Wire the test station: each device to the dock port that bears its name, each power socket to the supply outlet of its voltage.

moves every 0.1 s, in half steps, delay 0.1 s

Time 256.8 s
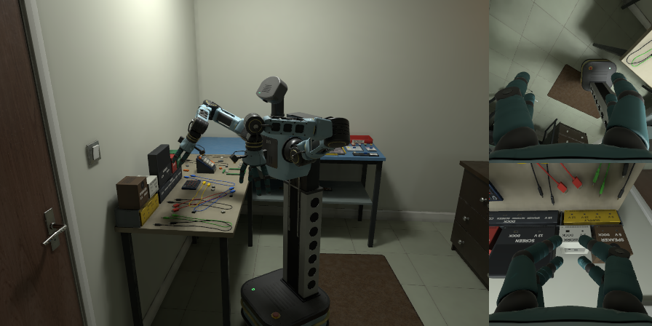C519 R418639660446584507487500401023t519481631i519519631m481519631r481481631e456586732 L510621534500600500454500589112t519566631i519434631m481434631r481566631e588579547

hold
hold
R511510514498510497500
R519522531498522492500
R528540553496538486500
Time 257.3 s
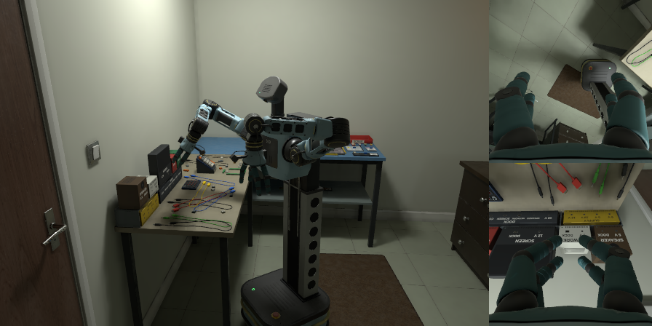C519 R419639660446584508486500401023t519481631i519519631m481519631r481481631e456585731 L510621533500600500454500589112t519566631i519434631m481434631r481566631e588579547

R534554571494550483500
R540564584493558481500
R539570591490564480500
R540570593490566480500
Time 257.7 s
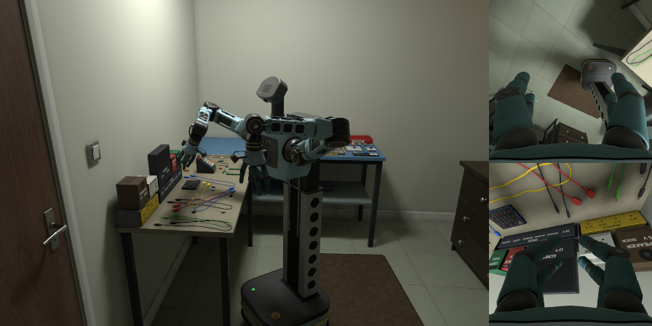C519 R424648672457589517461499408023t519481631i519519631m481519631r481481631e457590737 L510621533500600500454500589112t519566631i519434631m481434631r481566631e588579547

R540572595487566480500
R541570597487564482500
R541570597483564484500
R539570598482566485500
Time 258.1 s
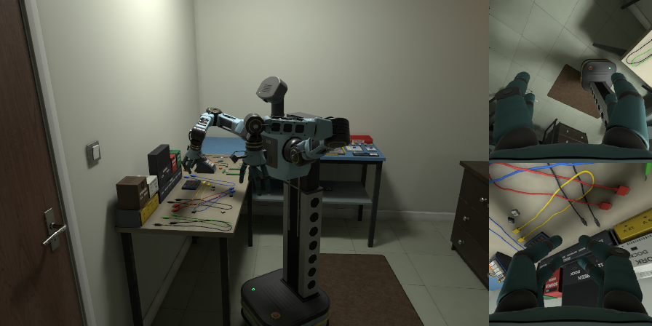C519 R430660688476594523428499430023t519481631i519519631m481519631r481481631e461600749 L510621533500600500454500589112t519566631i519434631m481434631r481566631e588579547

R537570599480566486500
R537572602481566488500
R538572604480564491500
R539572605480564494500e620570553
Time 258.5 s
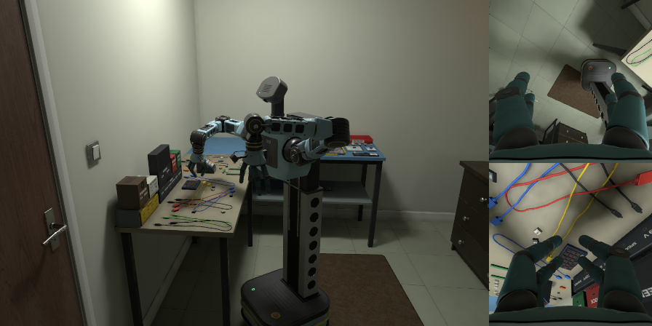C519 R436672706492598518407500463023t519481631i519519631m481519631r481481631e475615764 L510621534500600500454500589112t519566631i519434631m481434631r481566631e588579547

R537570606479564496500e630560544
R536566605481562500500e625548529
R534562597482558502500e614542514
R529550578485548502500
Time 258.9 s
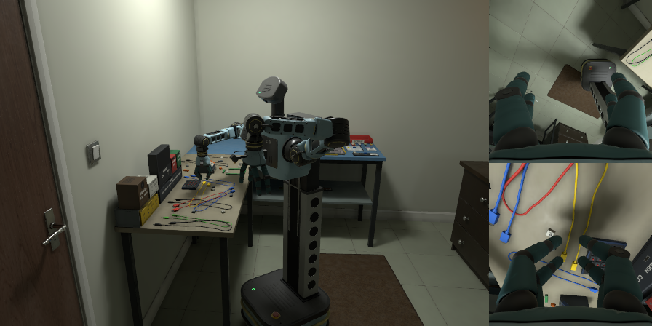C519 R442683721500600507400500496023t519481631i519519631m481519631r481481631e499628773 L510621534500600500454500589112t519566631i519434631m481434631r481566631e587579547

R522538559489536502500
R514522534494520501500
hold
hold
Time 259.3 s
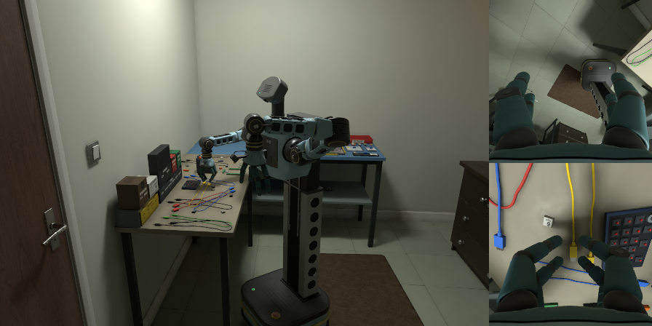C519 R446692735500600498403500524023t519481631i519519631m481519631r481481631e515632774 L510621534500600500454500589112t519566631i519434631m481434631r481566631e587579547

hold
R502512499503500501500
R498526501504500500500
R497536502506498499500
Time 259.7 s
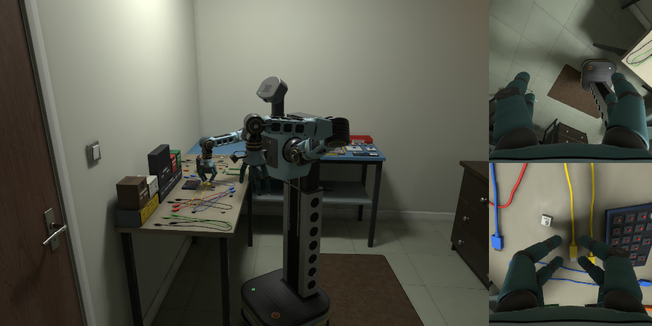C519 R446692735500600498403500525023t519481631i519519631m481519631r481481631e515632774 L510621533500600500454500589112t519566631i519434631m481434631r481566631e587579547

R497538502
R498532501503498501500
R502526499
R503514498501500502500
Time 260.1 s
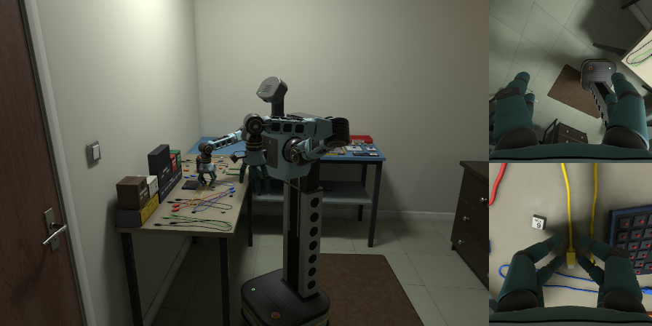C519 R445699736500600501403500524023t519481631i519519631m481519631r481481631e512631774 L510621533500600500454500589112t519566631i519434631m481434631r481566631e587579547

hold
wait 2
R503502501
R503506501
R504508500
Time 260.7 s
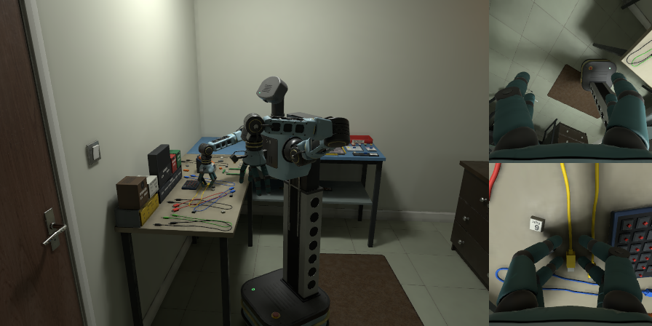C519 R445701736500600501403500524023t519481631i519519631m481519631r481481631e511630774 L510621533500600500454500589112t519566631i519434631m481434631r481566631e587579547

R504508500e475486501
R504506500e473480502
R504506500e471478502
R503508498
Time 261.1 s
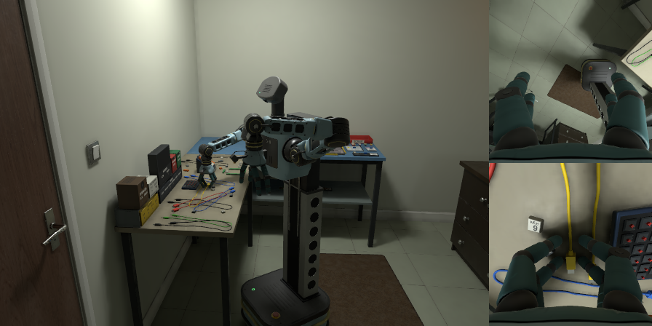C519 R445702736500600501403500524022t519481631i519519631m481519631r481481631e510629774 L510621533500600500454500589112t519566631i519434631m481434631r481566631e587579547

R503500501e483500499 L504502500
R503500498
L503502501
hold
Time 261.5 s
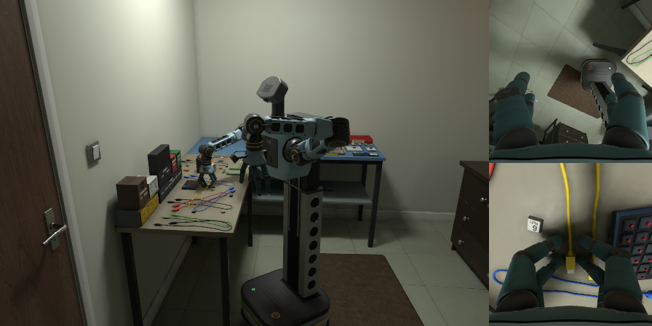C519 R445702736500600501403500524022t519481631i519519631m481519631r481481631e510628775 L510621534500600500454500589112t519566631i519434631m481434631r481566631e587579547

R504500500
Rt500499501
R504500500
R505500497 L506502499
R504502495
Rt500500499
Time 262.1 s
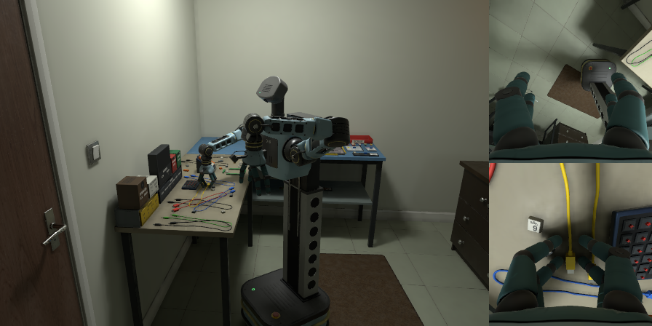C519 R445702736500600501403500524023t519481631i519519631m481519631r481481631e510628774 L510621534500600500454500589112t519566631i519434631m481434631r481566631e587579547

R502504496
hold
R503502498
Rt500503500i500496500m500495500r500505500
Rt500509501
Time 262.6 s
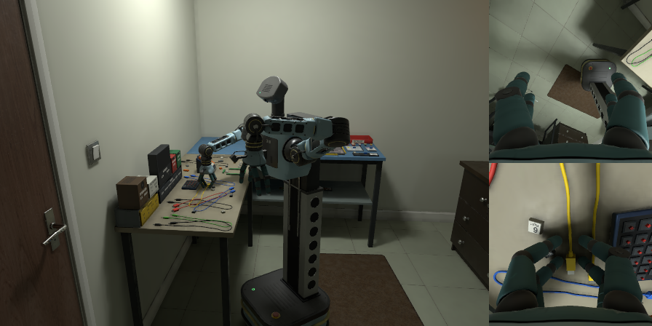C519 R445702735500600501403500524022t519481630i519519631m481519631r481481631e509628775 L510621534500600500454500589112t519566631i519434631m481434631r481566631e587579547

Rt500504501i500495500m500495500r500505500
Rt500504500i500495500m500495500r500505500
Rt500503500i500495500m500495500r500505500
Rt500502499i500498499m500497499r500503499
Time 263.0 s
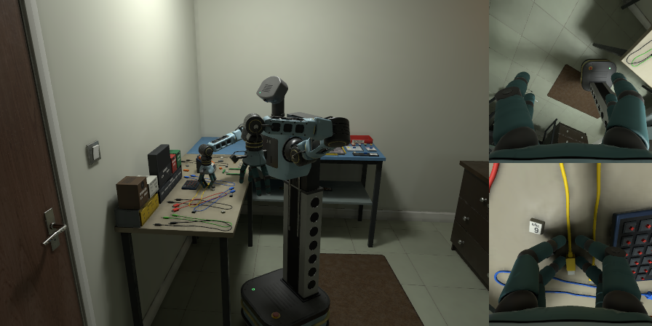C519 R445702735500600501403500524011t519487631i519514631m481514632r481486631e509628774 L510621534500600500454500589112t519566631i519434631m481434631r481566631e587579547

Rt500505498i500493497m500491496r500509496
Rt500508496i500488494m500485493r500515493
Rt500509496i500487494m500483492r500517492
Rr500517493
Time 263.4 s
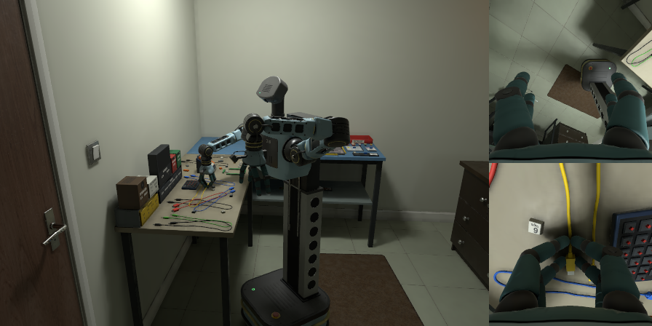C519 R445702735500600501403500524000t519492629i519508629m481513631r481487631e509628774 L510621534500600500454500589112t519566631i519434631m481434631r481566631e587579547

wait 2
R502486499499498498500t500509496i500487494m500480491r500520491
R496466498499494498500t500517491i500476486m500469482r500531482
R491436496500490500500t500526482i500464471m500457466r500543466
R484414493501484502500t500528480i500462467m500455462r500545462e476498499
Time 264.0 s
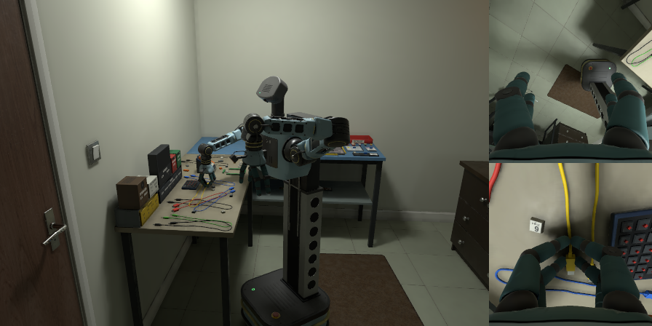C519 R444700735501600501403501523000t519492629i519507629m481513631r481487631e509628775 L510621534500600500454500589112t519566631i519434631m481434631r481566631e587579547

R477404486501470502500e463498497
R470406474502452499500
R456422463503428498500t500525482m500455461
R445442456504408500500
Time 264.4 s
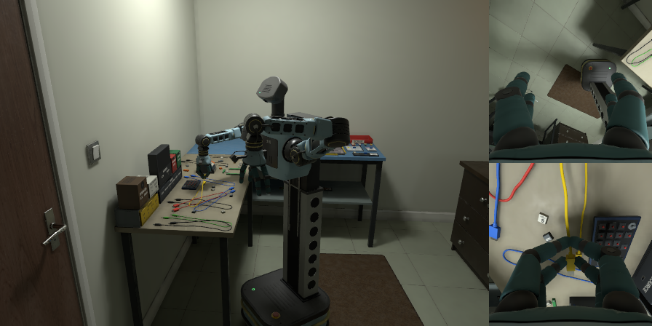C519 R440685733500600502400500507000t518495627i519505628m481512631r481488631e506627774 L510621534500600500454500589112t519566631i519434631m481434631r481566631e587579547

R434464454504396502500
R428482455504392502500
R426498459504392502500
R424512460502392503500
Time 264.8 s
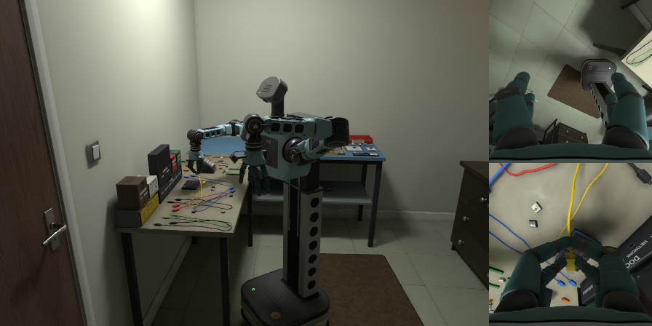C519 R431677727499600504409500459000t518495627i519505628m481512631r481488631e492622772 L510621534500600500454500589112t519566631i519434631m481434631r481566631e587579547

R424534464502396503500
R429558468501404506500
R440578476501422506500
R455586483500440504500
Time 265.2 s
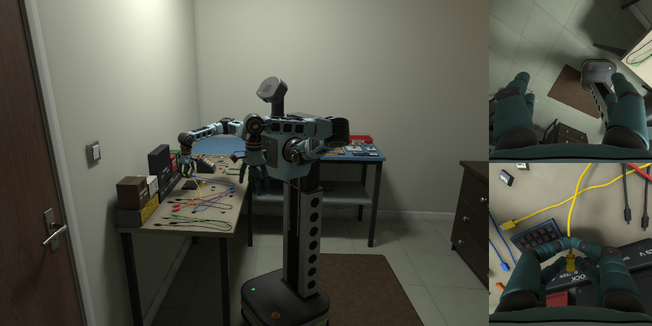C519 R415682720495600503457501410000t518495627i519505628m481512631r481488631e479617766 L510621534500600500454500589112t519566631i519434631m481434631r481566631e587579547

R470578490500458504500
R484560493499474503500
R496536498499486503500
R502516499
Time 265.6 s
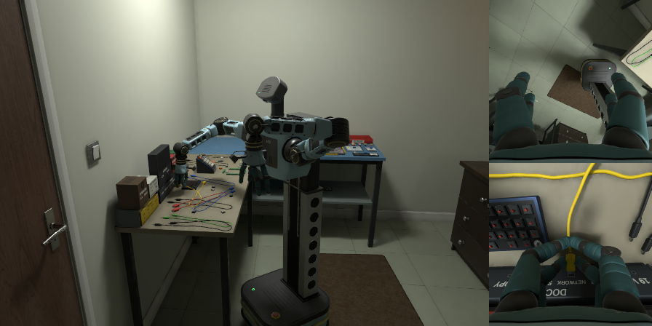C519 R408695717493600502485501401000t518495627i519505628m481512631r481488631e472616762 L510621534500600500454500589112t519566631i519434631m481434631r481566631e587579547

hold
hold
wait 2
R503500501499502503500
R498500504500504504500
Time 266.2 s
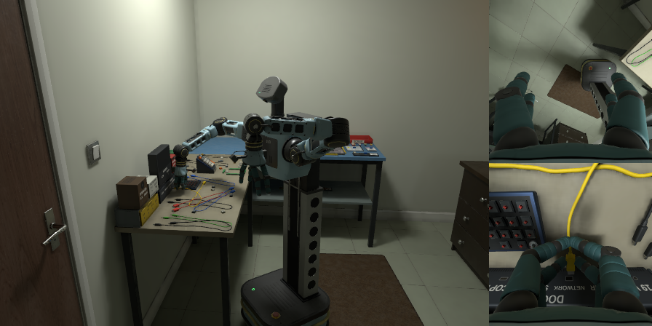C519 R408697717492600501488500401000t518495627i519505628m481512631r481488631e471616761 L510621534500600500454500589112t519566631i519434631m481434631r481566631e587579547

R496500505500504504500
R493500504500504504500
R494500501
R494500501
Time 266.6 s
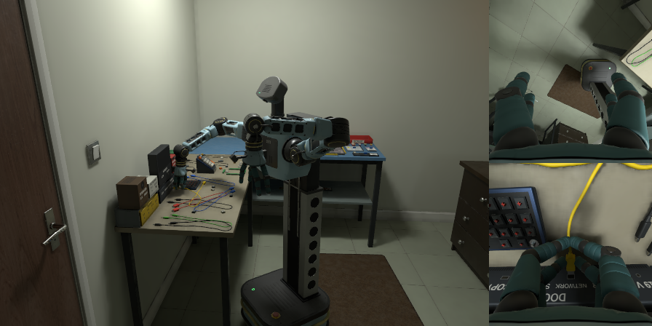C519 R406697718490599501486500401000t518495627i519505628m481512631r481488631e471616761 L510621534500600500454500589112t519566631i519434631m481434631r481566631e587579547

R496500500
R496500500
R496500500
R494500501
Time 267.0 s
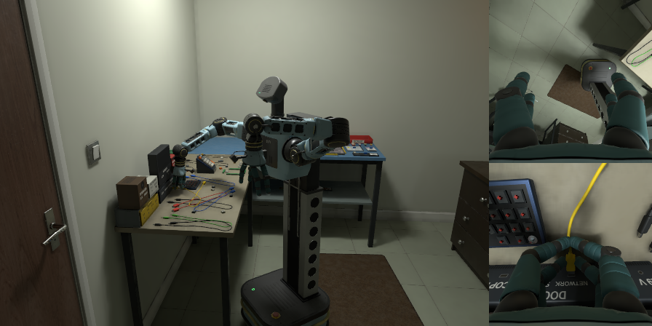C519 R405697718489599501485500401000t518495627i519505628m481512631r481488631e471616761 L510621534500600500454500589112t519566631i519434631m481434631r481566631e587579547

R494500501501500502500
R491500501502500503500
R489502502500500504500
R488502503500500504500
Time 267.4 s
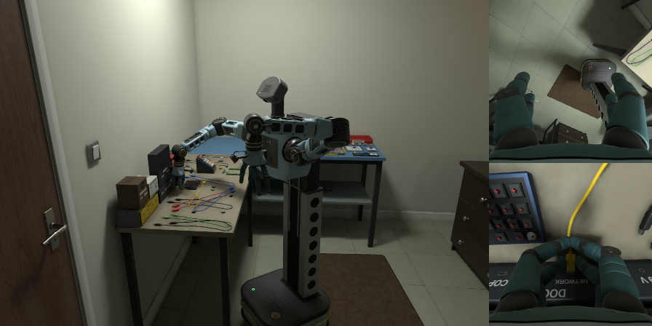C519 R403697718489599502485500401000t518495627i519505628m481512631r481488631e470616760 L510621534500600500454500589112t519566631i519434631m481434631r481566631e587579547

R488502503500500504500
R483502503
R480502503
R479502504
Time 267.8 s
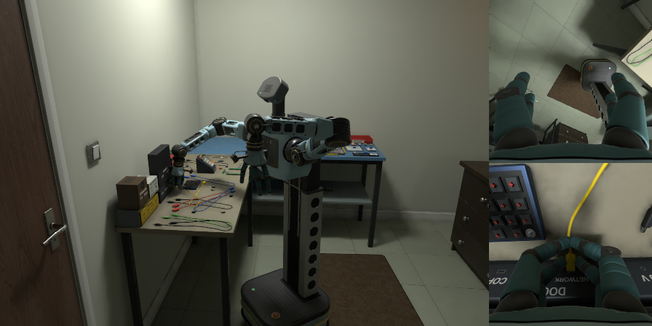C519 R402697718487599502486500401000t518495627i519505628m481512631r481488631e469616760 L510621534500600500454500589112t519566631i519434631m481434631r481566631e587579547

R479502504
R479502504
R476504503t500525483
hold
